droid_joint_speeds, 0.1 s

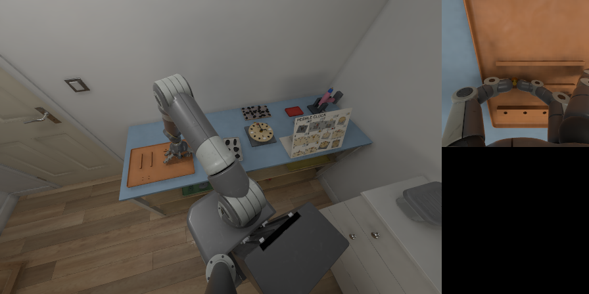R joints -3 58 2 100 -11 26 -64, 589 47 16, 0 0 -100, 40 92 0, 7, tips 0 -17 158, 30 125 157, 0 13 161, -30 119 162. Torso joints 883. Base. Head -34 57. Camera -2 117 940, 46 -31 -83, -56 -83 0

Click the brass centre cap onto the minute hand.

[0.00, 0.00, 0.00, 0.00, 0.00, 0.00, 0.00, 1.00, 0.000, 0.000, 0.000, 0.000, -0.030, 0.030, 0.000, 0.000, 0.000, 0.000, -0.030, 0.025, 0.000, 0.000, 0.000, 0.00, 0.00, 0.00]
